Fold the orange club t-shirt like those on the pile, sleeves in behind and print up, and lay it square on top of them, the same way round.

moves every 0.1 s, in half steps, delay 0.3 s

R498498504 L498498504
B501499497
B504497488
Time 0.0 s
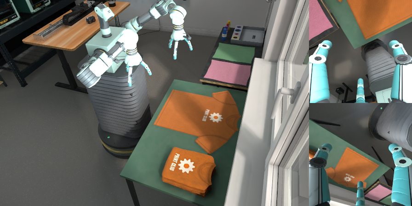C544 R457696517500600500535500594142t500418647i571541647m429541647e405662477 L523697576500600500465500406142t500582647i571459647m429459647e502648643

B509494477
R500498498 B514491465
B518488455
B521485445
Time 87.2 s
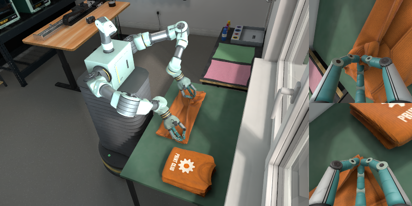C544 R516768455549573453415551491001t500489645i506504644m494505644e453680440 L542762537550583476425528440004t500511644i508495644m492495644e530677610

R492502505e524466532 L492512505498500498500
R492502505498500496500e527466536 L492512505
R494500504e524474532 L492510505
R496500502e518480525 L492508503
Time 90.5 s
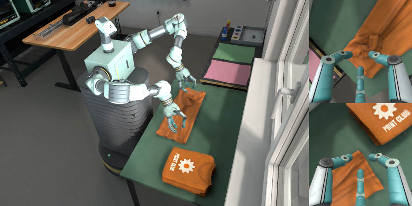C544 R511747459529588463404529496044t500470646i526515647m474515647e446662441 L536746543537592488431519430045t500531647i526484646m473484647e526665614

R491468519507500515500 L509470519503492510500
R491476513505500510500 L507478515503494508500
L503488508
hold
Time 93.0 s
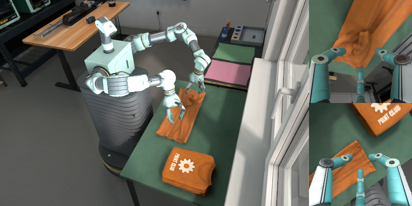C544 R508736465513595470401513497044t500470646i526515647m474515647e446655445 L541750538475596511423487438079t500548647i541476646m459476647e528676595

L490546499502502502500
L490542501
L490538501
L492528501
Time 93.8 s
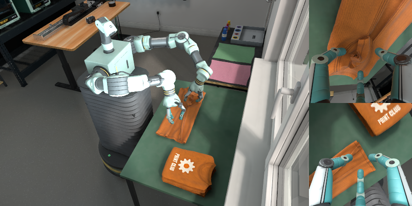C544 R508736465513595470401513497044t500470646i526515647m474515647e446655445 L539764537469594514422483440079t500548647i541476646m459476647e529685590

L494498504
L490498505
L481496507
L477496510
L473494512
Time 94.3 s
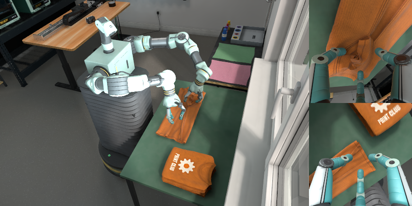C544 R508736465513595470401513497044t500470646i526515647m474515647e446655445 L538765537469594514422483440079t500548647i541476646m459476647e529686590

L475492512
L475490510
L475490512
L475488512
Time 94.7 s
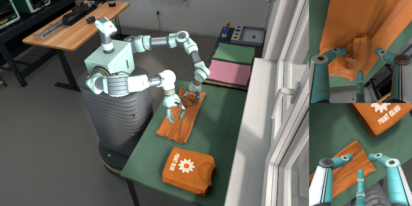C544 R508736465513595470401513497044t500470646i526515647m474515647e446655445 L535765539469594514422483440079t500548647i541476646m459476647e530686593

L475486512
L477486512
L477486514
L477488514
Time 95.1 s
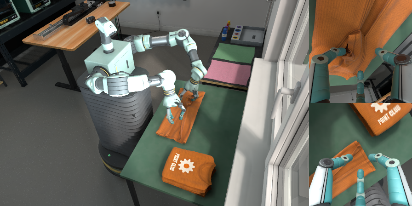C544 R508736465513595470401513497044t500470646i526515647m474515647e446655445 L531764541469594514422483440079t500548647i542476646m459476647e530684596

L475490512
L475492512
L475494514
L473498514
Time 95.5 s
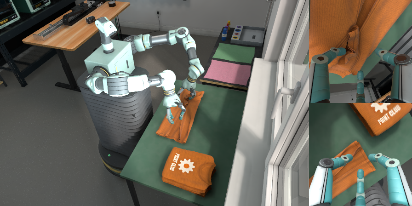C544 R508736465513595470401513497044t500470646i526515647m474515647e446655445 L527762543469594514422483440080t500548647i542476646m459476647e530682599

L473500514
L473500512
L475502514e500496506
L475502512e500496506
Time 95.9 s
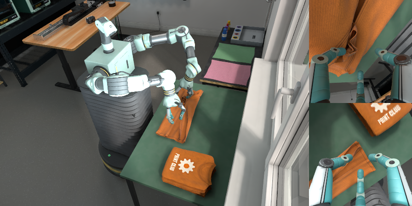C544 R508736465513595470401513497044t500470646i526515647m474515647e446655445 L523761545469594514422483440080t500548647i542476646m459476647e530682602

L475502512
L479500511
L485500507
L492500503
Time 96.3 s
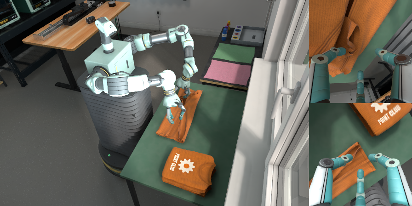C544 R508736465513595470401513497044t500470646i526515647m474515647e446655445 L518762547469594514422483440080t500548647i542476646m459476647e530681605

hold
hold
L498498502
hold
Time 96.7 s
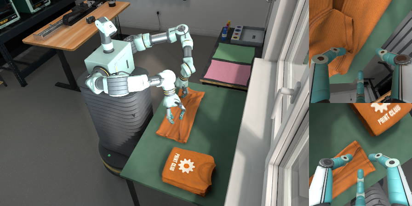C544 R508736465513595470401513497044t500470646i526515647m474515647e446655445 L516762548469594514422483440080t500548647i542476646m459476647e530681606

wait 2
L498490502498500498500t500496500i496502500m504502500
L496480502t500488500i489506500m510506500
L496468500498500496500t500495499i494503499m506504499
L494458500498500494500t500498500i498501500m502501500
L496450496497500492500t500498500i499501500m502501500
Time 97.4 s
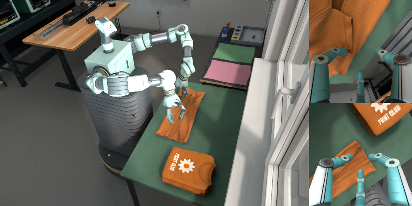C544 R508736465513595470401513497044t500470646i526515647m474515647e446655445 L515762549469594514422483440075t500546647i540477646m461477647e530681606

L496446494495500490500t500489498i489506498m512507497
L499446488495500490500t500497500i498501500m503502500
L499450482495500488500t500496499i495503499m505503499
L502454472495500488500t500502501i502499501m497498501
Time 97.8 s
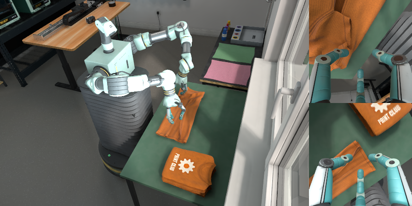C544 R508736465513595470401513497044t500470646i526515647m474515647e446655445 L515755548473596512421485440062t500539647i534480646m466481647e529676607

L506460466495500488500
L509464461495500488500m497498501
L511466457493500487500
L513470453493500485500
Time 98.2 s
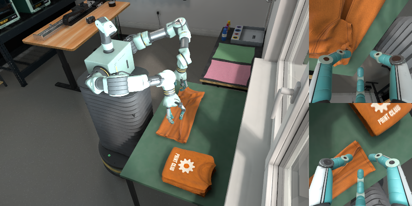C544 R508736465513595470401513497044t500470646i526515647m474515647e446655445 L516746544480598509420489441053t500535646i530483646m471483646e528670607

L516472449493500485500
L516476445495500486500
L516478441495500488500
L516480445495500488500
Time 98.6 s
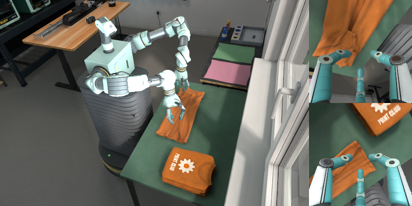C544 R508736465513595470401513497044t500470646i526515647m474515647e446655445 L519740535490599505419494441056t500536646i531482646m469482647e526665600

L516482451495500488500
L511486463495500490500
L508490472
hold
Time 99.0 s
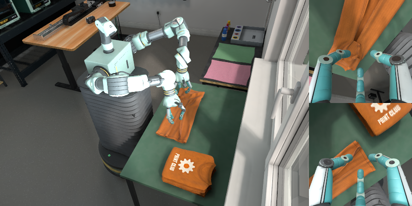C544 R508736465513595470401513497044t500470646i526515647m474515647e446655445 L522737524497600502419499441056t500536646i531482646m469482647e523663592

L502496496498500498500
hold
L498496502
hold
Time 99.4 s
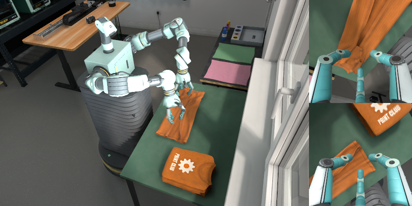C544 R508736465513595470401513497044t500470646i526515647m474515647e446655445 L524736520500600501419500441056t500536646i531482646m469482647e523662589

B501499500
B508494500
B519485500
B528478500
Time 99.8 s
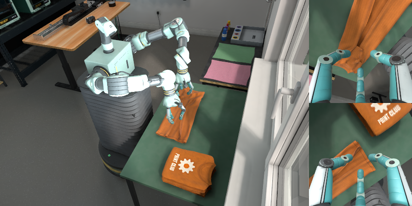C544 R508736465513595470401513497044t500470646i526515647m474515647e446655445 L524736520500600500419500441056t500536646i531482646m469482647e523662589

B531476500
B525480500
B513490500
hold
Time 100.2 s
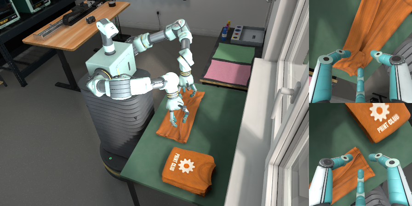C544 R513736456513595470401513497044t500470646i526515647m474515647e450655438 L529736511500600500419500441056t500536646i531482646m469482647e527663581

hold
hold
hold
hold
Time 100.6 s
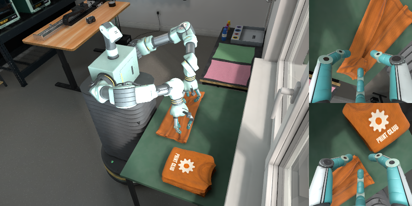C544 R516735451513594470401513497044t500470646i526515647m474515647e454654430 L531735506501600500419500441056t500536646i531482646m469482647e531662575

hold
hold
hold
hold
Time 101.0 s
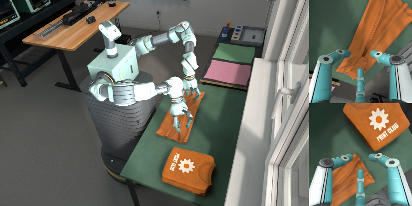C544 R516737449513595470401512497044t500470646i526515647m474515647e454655430 L532736505500600500419500441056t500536646i531482646m469482647e531662574

hold
R500498500
Rt500497500i503501500m497502500 Lt500502500i502499500m498499500
R494498504500504500500t500492500i506504500m493504500
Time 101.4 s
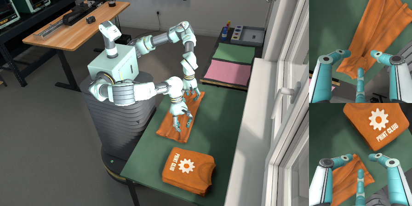C544 R516736450513595470401513497044t500470646i526515647m474515647e454655430 L532736505500600500419500441056t500536646i531482646m469482647e531662574

R488496505502508498500t500493500 L498498500
R481496509502512498500 L498498498
R477498508504516498500 L500498496
R473500512504520498500 L502500494
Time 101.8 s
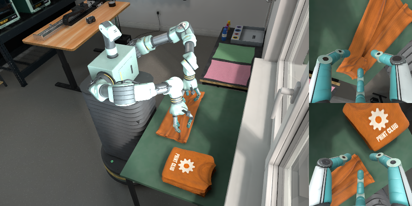C544 R516736450513595470401513498054t500465647i530517647m470517647e454655430 L532736505500600500419500441059t500537646i532481646m468481647e531662574

R467500514506524498500 L503500492
R461500517506530498500 L503502490500502500500
R457500519508534499500 L501502488
R454502521508536497500 L501502484
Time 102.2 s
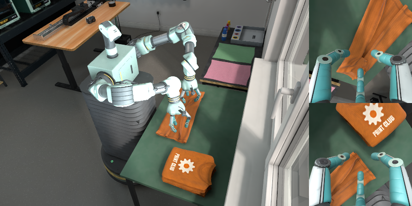C544 R512736451511595471401514509059t500462647i532519647m467519647e453655429 L532736504500600500419500441060t500538646i533481646m467481647e531663573

R454502521508536497500 L501504480
R454504523508536497500 L502504478
R456504523508538499500 L500506474
R458506525510538499500 L498506470
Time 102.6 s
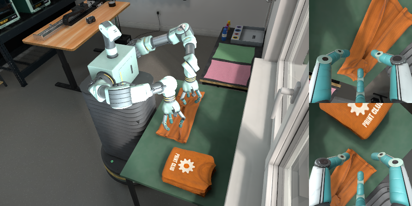C544 R504737455507596474406515530060t500462647i532519647m467519647e450656427 L533737501500600500419500442060t500538646i533481646m467481647e530663571

R460506527510538497500 L496508466500502500500
R462510529508536497500 L497510462
R466512532508536497500 L495512456
R470514532508536499500 L494514449
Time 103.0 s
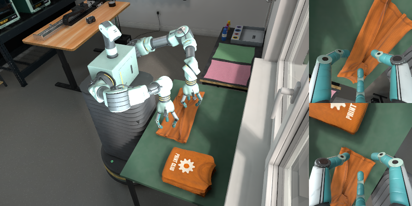C544 R496738459503598479416514552060t500462647i532519647m467519647e448657425 L533738496500600500419500442060t500538646i533481646m467481647e529665566

R471514534508536499500 L492514445
R473516534508536499500 L490516441
R475518536508536497500 L488520437
R479522537508536497500e512524495 L488522437
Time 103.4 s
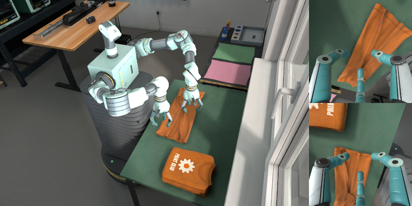C544 R490741464500599483430512570060t500462647i532519647m467519647e448661423 L532741487500600501418500442060t500538646i533481646m467481647e527668557

R481524535508536497500 L488524437
R484528533508534497500 L488526441
R486530531508534497500 L486530445
R486534529508532499500 L487534453
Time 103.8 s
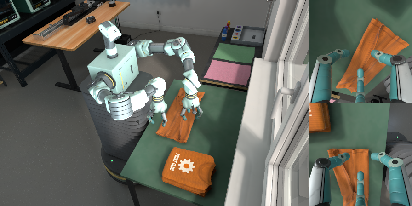C544 R486745470499599488448509585060t500462647i532519647m467519647e449665422 L531745475500600501418500442060t500538646i533481646m467481647e523672546

R488536525508530499500 L489536459
R490540521508528499500 L490540469
R493540518506524496500 L490540475498500500500
R495540514504522498500 L491540483
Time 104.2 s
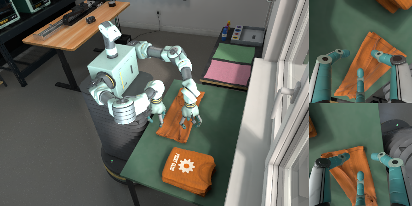C544 R484751475499600494467506594060t500462647i532519647m467519647e452671421 L529751465500600501418500442060t500538646i533481646m467481647e516679535

R495536512504518498500 L493536487
R497532510504516498500 L492530493
R495526508504512498500 L494526496
R498520506502510498500 L494520498
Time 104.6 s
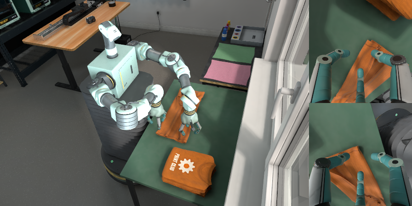C544 R483760478499600498483502599060t500462647i532519647m467519647e454680420 L527760460500600500418500442060t500538646i533481646m467481647e512687528

R498514506500508500500 L494516500
R500508504
R500502504500502500500
hold
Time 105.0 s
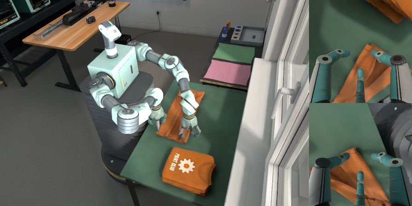C544 R482764479500600500489500599060t500462647i532519647m467519647e454684419 L526764459500600500418500442060t500538646i533481646m467481647e511690527

hold
R498502502 L498502504
R498506504 L498506506
R498512506e504506500 L497512508
R499516508e508508503 L497514508
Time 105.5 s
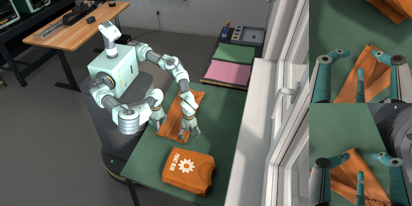C544 R482765479500600500491500600060t500462647i532519647m467519647e455685419 L526765459500600500418500442060t500538646i533481646m467481647e511691526

R499518508 L495518510
R498518506 L495518510
R498518506 L495518510
R498518506 L495516508
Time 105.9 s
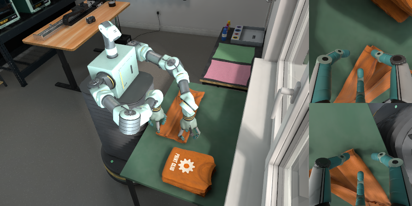C544 R482767480500600500491500600060t500462647i532519647m467519647e456686419 L526767459500600500418500442060t500538646i533481646m467481647e511692527

R500516506 L495514508
R500512506 L497512508
hold
hold
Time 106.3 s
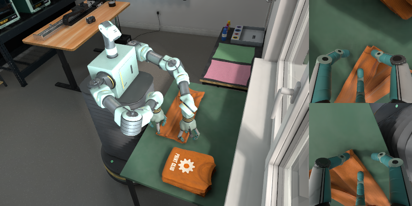C544 R482771481500600500491500600059t500462647i532519647m467519647e457689420 L525771460500600500418500442060t500538646i533481646m467481647e512694528

hold
Rm499501500
hold
Ri499499499
R502506504t500503500i495496499m504498500 L497506508t500497499i496503499m504502499
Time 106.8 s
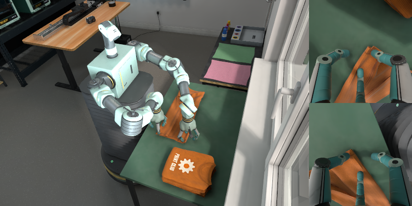C544 R482772481500600500491500600059t500462646i532519647m468518646e458689420 L525772461500600500418500442059t500538646i533481646m468481646e513695528

R504508506t500507498i491494497m509495498 L497508512t500493499i491505498m509505498
R507508509t500507499 L497508516
R507508509t500506499i493496498m507496499 L497508516t500494500i494503499m506504499
R508506507t500504500m505497500 L497508514t500495499i495503499m505503499
R508508507t500504500i496498500m504498500 L497508514t500495500m504503500
R506508506t500504500m503498500 L497508512i496502500m503503500
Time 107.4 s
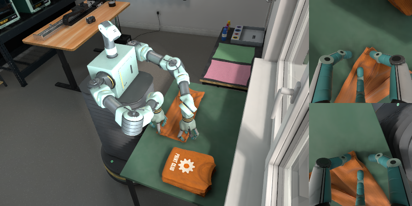C544 R483772482501600499491501600045t500467645i525514644m474515644e459690421 L525772462500600500418500442046t500533645i526485645m474485645e514695529

R504506506t500503500i497498500m503498500 L497506512t500497500i497502500m503502500
R504506504t500503500i497498499 L497506510t500497500i497502500m503502500
R504506504i497498500m502498501 L497506510t500497500i497502499
Rt500502501 L497506508m502502500
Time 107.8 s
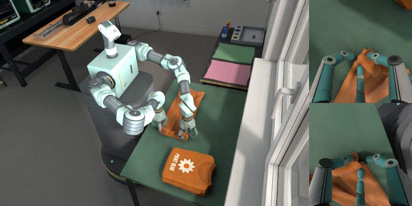C544 R485772482500600499491501600033t500473644i520512644m480512644e460690422 L525772463500600499418499442034t500526644i521488644m480488644e516694531

R502506506t500502501i498499500m501498500 L497506508t500498501i498501500
R502506506t500502501i498499500m501498500 L497506510i498501500m501502500
R504506506t500502500i497499499m502498500 L499506510t500499501i498501500m501502500
L499506510t500499501i498501500m502502501
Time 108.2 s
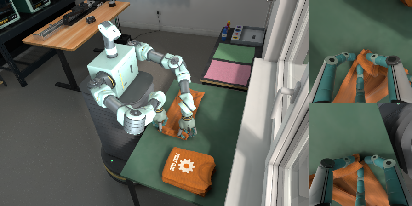C544 R486773483500600499491501600026t500476644i517510644m483510643e461690422 L524772464500600500418499442026t500523644i518490644m483489643e516694532

R504506504t500501501i498499500 L499506510t500499501i498501500
R504504504t500501501 L499506510t500498501i498501500m501502500
R504504504i499499500m500499501 L499506510i498501500m501502500
Rt500501501i498499500m501499501 Lt500498501i497501500m501502500
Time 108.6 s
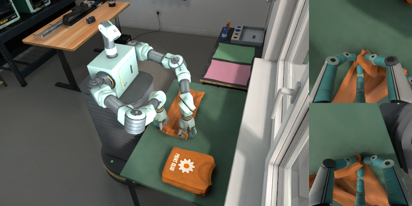C544 R486773483500600499491501600020t500479643i515509643m486509643e461690423 L524772465500600499418499442022t500520644i516491644m485491643e517693533

R502504504 L497506508t500498500i497501499m502502500
Rt500501501i498499500m501499500 Li497502499
Rt500501501 Lt500498500
Ri498499499m501499500 L500504504m502502500
